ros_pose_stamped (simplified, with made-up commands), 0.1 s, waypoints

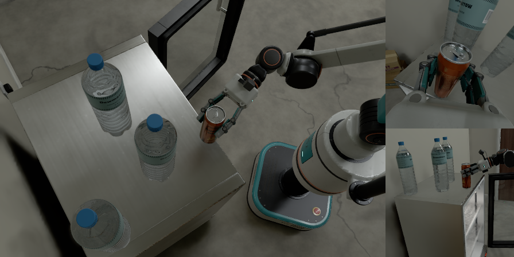R 585 227 1146, 43 83 -34, 89 -46 0, 58. Camera 600 623 1995, 4 -39 -92, -96 -27 8
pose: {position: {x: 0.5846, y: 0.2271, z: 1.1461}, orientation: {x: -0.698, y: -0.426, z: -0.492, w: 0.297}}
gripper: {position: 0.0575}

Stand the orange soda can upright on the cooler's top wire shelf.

pose: {position: {x: 0.6144, y: 0.1274, z: 1.1456}, orientation: {x: -0.712, y: -0.405, z: -0.500, w: 0.282}}
gripper: {position: 0.0507}
